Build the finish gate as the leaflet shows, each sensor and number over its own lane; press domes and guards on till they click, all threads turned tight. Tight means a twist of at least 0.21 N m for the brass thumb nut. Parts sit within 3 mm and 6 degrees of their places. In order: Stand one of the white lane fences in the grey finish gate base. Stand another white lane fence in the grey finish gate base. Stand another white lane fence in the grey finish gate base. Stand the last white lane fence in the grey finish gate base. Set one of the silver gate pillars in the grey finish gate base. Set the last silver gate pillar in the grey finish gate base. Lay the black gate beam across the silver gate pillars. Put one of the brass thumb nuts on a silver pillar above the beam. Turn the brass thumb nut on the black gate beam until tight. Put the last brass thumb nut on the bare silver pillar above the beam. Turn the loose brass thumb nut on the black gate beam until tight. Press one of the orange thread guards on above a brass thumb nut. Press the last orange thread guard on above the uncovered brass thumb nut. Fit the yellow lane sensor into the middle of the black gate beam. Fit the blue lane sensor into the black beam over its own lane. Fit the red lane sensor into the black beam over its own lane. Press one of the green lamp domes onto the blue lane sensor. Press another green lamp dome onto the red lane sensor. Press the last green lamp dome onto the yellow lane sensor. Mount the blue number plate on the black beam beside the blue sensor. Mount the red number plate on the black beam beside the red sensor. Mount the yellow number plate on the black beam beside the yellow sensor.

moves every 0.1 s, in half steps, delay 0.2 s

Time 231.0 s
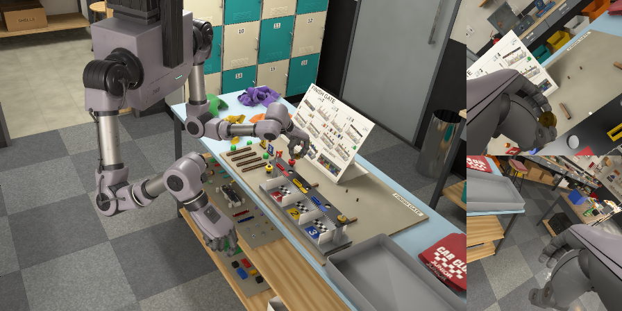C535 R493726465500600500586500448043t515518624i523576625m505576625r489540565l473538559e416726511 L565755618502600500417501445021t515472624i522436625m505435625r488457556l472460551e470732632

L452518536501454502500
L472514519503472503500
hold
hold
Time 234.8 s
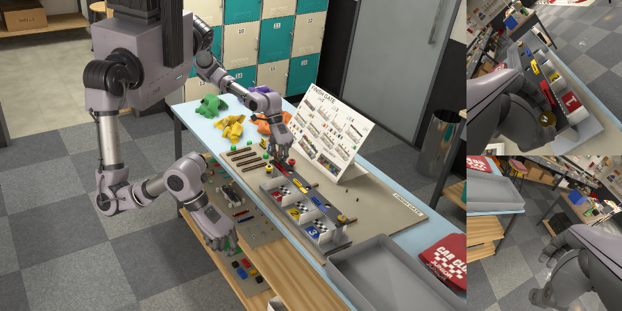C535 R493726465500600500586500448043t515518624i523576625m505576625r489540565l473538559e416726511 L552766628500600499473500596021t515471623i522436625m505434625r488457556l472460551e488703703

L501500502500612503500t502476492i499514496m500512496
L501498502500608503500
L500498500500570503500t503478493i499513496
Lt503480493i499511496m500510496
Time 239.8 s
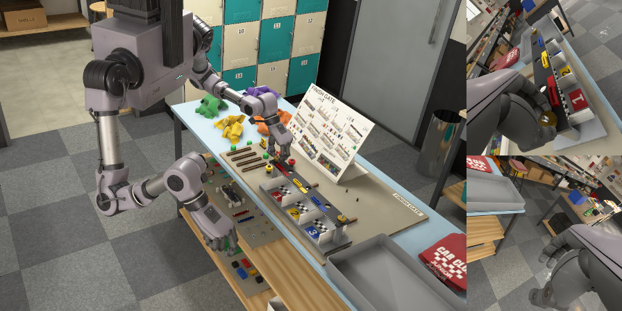C535 R493726465500600500586500448043t515518624i523576625m505576625r489540565l473538559e416726511 L552766628501600501463499593022t515472624i522435625m505436625r488459558l473461553e482706702

L498498501500614503500t500493498i500505499m500503499r500499499
L498498501498614504500t500494498r500499499l500499499
L498498501498608504500m500503499
L500498500500570503500t501491498i500506498m500504499r500499500
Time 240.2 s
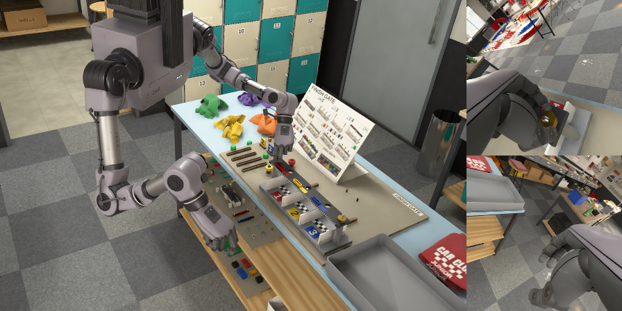C535 R493726465500600500586500448043t515518624i523576625m505576625r489540565l473538559e416726511 L552766628501600500543499590023t515473624i522435626m505435625r488458556l472460551e497710692

L500498500501526502500t502486497i499507498m500505498
Lt502482495i499508497m500506497
Lt502484496m500506498
Lt501488497i500506499m500504499
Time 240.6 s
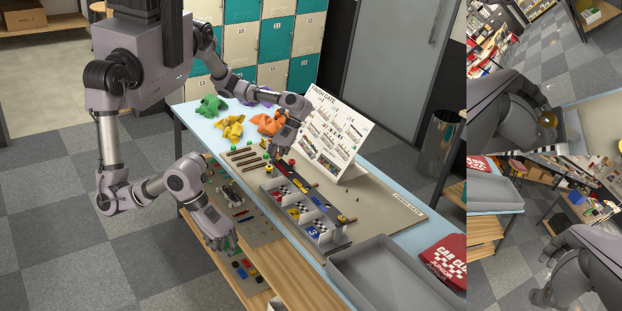C535 R493726465500600500586500448043t515518624i523576625m505576625r489540565l473538559e416726511 L552766628500600500569500573022t515473624i522436625m505436625r488457556l472460551e501715682

L498498501500498500500t500496499i500502500m500501500
Lt500501500i500499500m500499500
L498496501
L500494500500492500500t500501500i500499500m500499500
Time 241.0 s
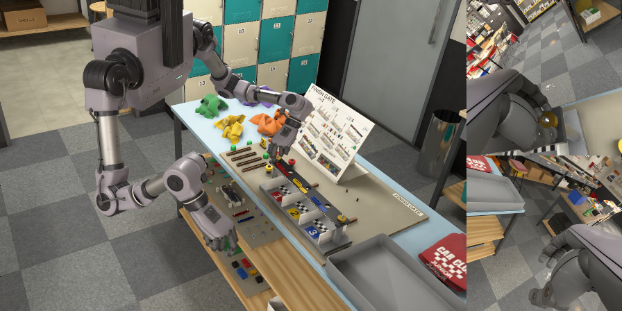C535 R493726465500600500586500448043t515518624i523576625m505576625r489540565l473538559e416726511 L552766628500600500568500573025t515475624i522434625m505435625r488457556l472460551e501715683

L500494500500454500500i500499500m500499500
L500498500500412500500t500503500i500497500m500497500
L498500501500390500500i500497500
L499500498500388500500t500502500i500497500m500497500r500501501l500501501
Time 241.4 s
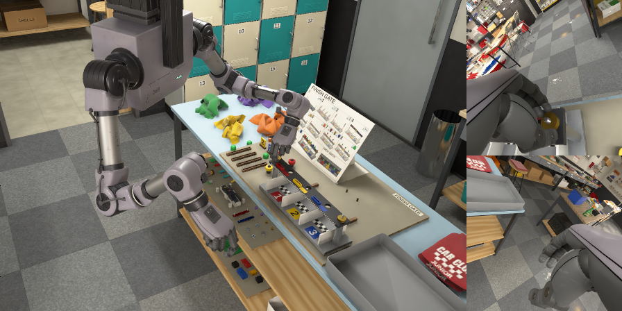C535 R493726465500600500586500448043t515518624i523576625m505576625r489540565l473538559e416726511 L552765628500600501541499591028t515476624i522433625m505433625r488457556l472460551e498709693

L499500498499386498500t501500500i500498500m500498499
L499500496497386497500r500501503l500501503
L499500496497388497500t500499500m500499500r500501505l500501505
L500500497500388497500r500502506
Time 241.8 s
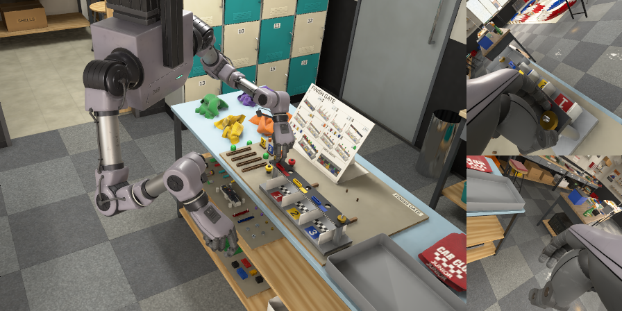C535 R493726465500600500586500448043t515518624i523576625m505576625r489540565l473538559e416726511 L552765628499600500451499587032t515477624i523430625m505430625r488458559l473461553e483705702

L502500499500384497500r500501505l500501504
L502498499500384497500r500501504l500501503
L502500499503388497500l500501503
L502500499504384499500
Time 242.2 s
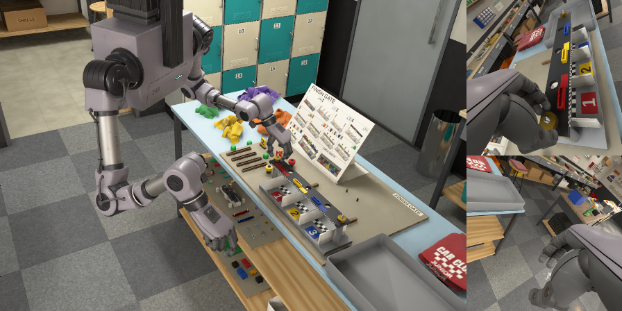C535 R493726465500600500586500448043t515518624i523576625m505576625r489540565l473538559e416726511 L552765628499600499402500522032t515477624i523430625m505429625r489460565l473462558e460723679

L500500497503386500500
L502500499503388500500
L502500499503388500500
L502500499503392500500
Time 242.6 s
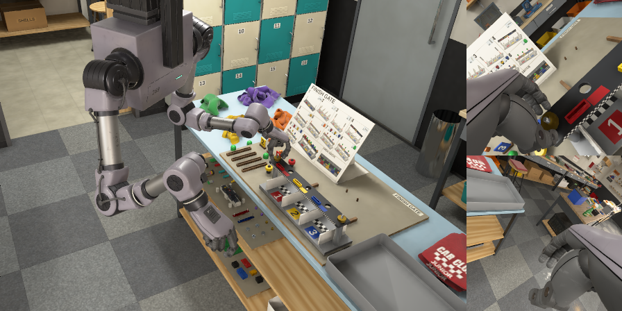C535 R493726465500600500586500448043t515518624i523576625m505576625r489540565l473538559e416726511 L552765628500600499418499442032t515476624i523430625m505429625r489460566l473463560e456731646

L500502500503432500500
L500506500
hold
hold
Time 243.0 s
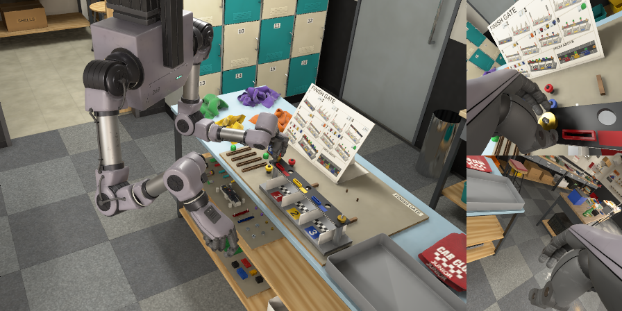C535 R493726465500600500586500448043t515518624i523576625m505576625r489540565l473538559e416726511 L552766628500600499448499415032t515476624i523430625m505429625r489460566l473463560e464732635

L500500500
hold
Lt500499500i500502500m500502500
Lt500495500i500505500m500505500
Li500505500m500505500
L500500500502502499500t500496500i500504500m500504500
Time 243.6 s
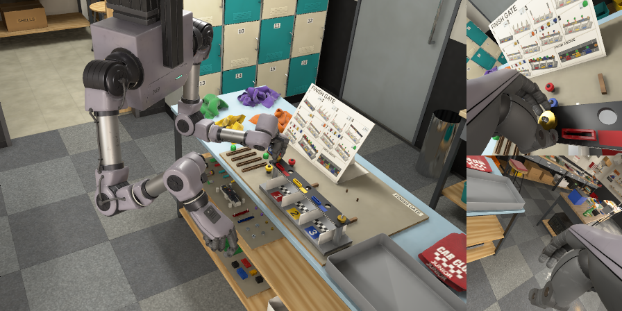C535 R493726465500600500586500448043t515518624i523576625m505576625r489540565l473538559e416726511 L552766628500600500448500415027t515474624i522433625m505433625r489460566l473463560e464732635

L500500500502510499500t501491498i500504499m500503499r500500499l500500499
L500502500500546500500t502480494i499509497m500507496r500500497l500500498
L500502500498584501500t503475491i499512496m500510495l500500497
L498500501500606500500i499510497r500500497
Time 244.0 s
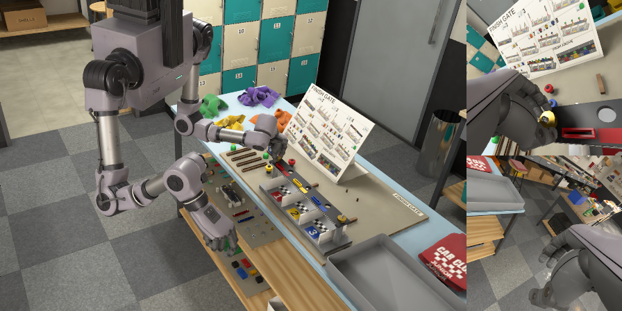C535 R493726465500600500586500448043t515518624i523576625m505576625r489540565l473538559e416726511 L552766628500600500429500430022t515472624i522435625m505435624r489460564l473463558e461732637

L498498501500610500500t502475491i499513496m500512496r500500497l500500498
L500498503500616500500l500500498
L500498503499614498500t501477492i499512496m500511496r500500497l500500498
L500498503499616498500t501479493i499510497m500509497l500500498
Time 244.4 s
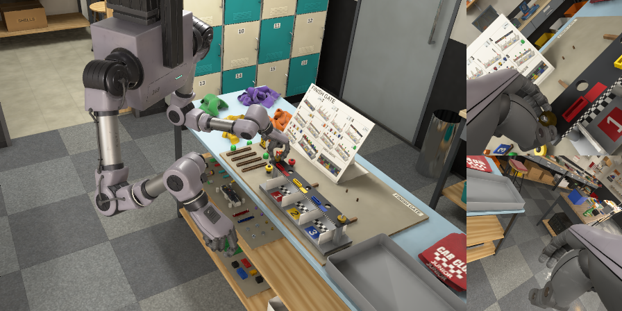C535 R493726465500600500586500448043t515518624i523576625m505576625r489540565l473538559e416726511 L552766628499600501400499492021t515471624i522436625m505435625r489460561l473463556e454729659

L500500503498616501500t501483495i499508498m500507498r500499497l500499498
L500500503498614501500t500485496i499507498m500506498l500499498
L500500503497612503500t500487496i500506498m500505498l500499498
L501500502497610503500t500489497r500499499
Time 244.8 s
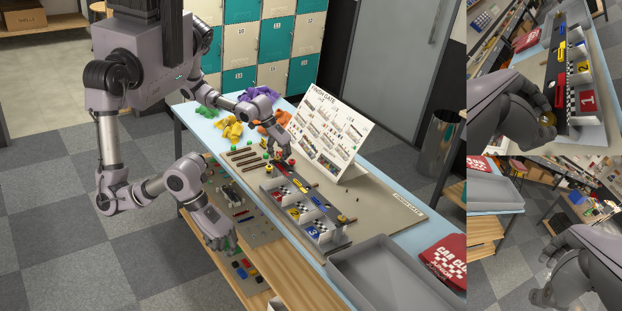C535 R493726465500600500586500448043t515518624i523576625m505576625r489540565l473538559e416726511 L552766628500600501436499577022t515472624i522435625m505435625r488459557l473462553e470715693

L501500502498612501500t501490498i500505499l500499499
L501500502498614501500t501486497i500507499m500507498r500498499
L501498502500614503500t502481494i499509498m500508497l500499499
L501498502500614503500l500499499
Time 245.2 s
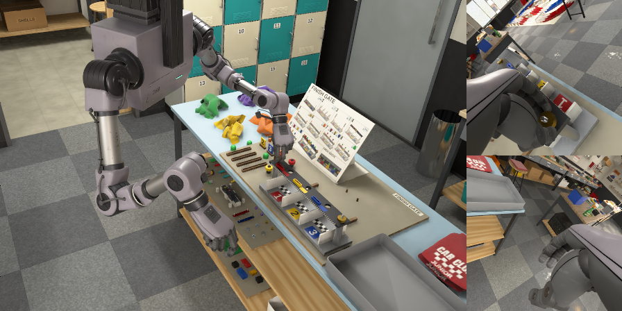C535 R493726465500600500586500448043t515518624i523576625m505576625r489540565l473538559e416726511 L552766628501600501503499600022t515472624i522436625m505435625r488458556l472461552e491705700

L500498500498608504500t501485495i499508497m500507497
L502498499498568504500t500487496i500507498m500506498
Li500505498
Lt501485496i500506498
